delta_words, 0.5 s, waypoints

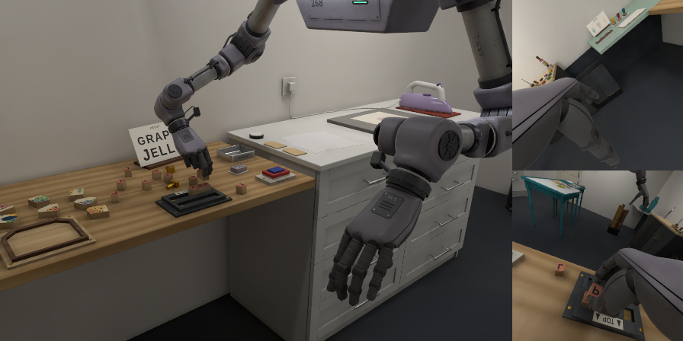R -153 461 1245, 22 97 13, 53 0 -85, 21, tips 15 28 124, 22 64 125, 5 64 125, -11 40 60, -27 38 55. L 169 377 570, 0 100 0, 79 0 61, 96, tips 15 12 123, 26 -105 124, 5 -106 125, -16 -106 122, -40 -102 103. Base. Camera 544, 0 35 94, 100 -1 0

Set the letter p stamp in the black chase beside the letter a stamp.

R left 52 down 8 near 45 ccw 7 close 15t501515495i499492498m500493497r500502496l500502496 L right 0 tipaway 0t500500500 B500500500
